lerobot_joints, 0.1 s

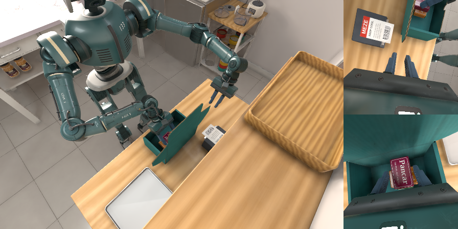R joints 66 26 -81 101 34 -81 73, 542 -65 87, 59 1 -81, 2 -100 0, 64. L joints 81 33 -72 58 100 -87 -65, 597 189 173, -1 -44 -90, -100 0 1, 23. Torso joints 450. Base. Camera 769 -320 837, -35 40 -85, 72 69 3
{"right_j1.pos": 65.7, "right_j2.pos": 26.3, "right_j3.pos": -80.7, "right_j4.pos": 101.1, "right_j5.pos": 34.2, "right_j6.pos": -81.1, "right_j7.pos": 73.5, "right_grip.pos": 58, "left_j1.pos": 80.8, "left_j2.pos": 32.8, "left_j3.pos": -71.8, "left_j4.pos": 58.3, "left_j5.pos": 100.4, "left_j6.pos": -87.1, "left_j7.pos": -65.4, "left_grip.pos": 21, "t1.pos": 450.3, "forward.pos": 0.0, "left.pos": 0.0, "turn_left.pos": 0.0}

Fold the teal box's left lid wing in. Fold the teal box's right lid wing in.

{"right_j1.pos": 68.5, "right_j2.pos": 30.2, "right_j3.pos": -78.1, "right_j4.pos": 104.5, "right_j5.pos": 40.0, "right_j6.pos": -80.9, "right_j7.pos": 66.6, "right_grip.pos": 22, "left_j1.pos": 80.7, "left_j2.pos": 33.5, "left_j3.pos": -71.7, "left_j4.pos": 59.6, "left_j5.pos": 100.3, "left_j6.pos": -86.7, "left_j7.pos": -64.0, "left_grip.pos": 21, "t1.pos": 450.3, "forward.pos": 0.0, "left.pos": 0.0, "turn_left.pos": 0.0}
